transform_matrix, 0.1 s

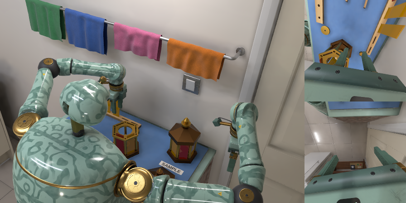R 410 -434 274, 0 -1 -100, 98 20 0, 110. L 508 175 178, -1 0 -100, 100 4 -1, 42. Base. Camera -446 -561 1119, 70 39 -60, 52 -86 4
right matrix: -0.200 0.980 0.001 0.410 0.980 0.200 -0.008 -0.434 -0.008 -0.001 -1.000 0.274; gripper: 0.110
left matrix: -0.038 0.999 -0.010 0.508 0.999 0.038 -0.004 0.175 -0.004 -0.010 -1.000 0.178; gripper: 0.042
base: 0.000 0.000 0.000

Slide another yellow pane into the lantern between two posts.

right matrix: -0.200 0.980 0.000 0.410 0.980 0.200 -0.008 -0.434 -0.008 -0.001 -1.000 0.273
left matrix: -0.025 1.000 -0.004 0.547 1.000 0.025 -0.002 0.209 -0.002 -0.004 -1.000 0.179; gripper: 0.045
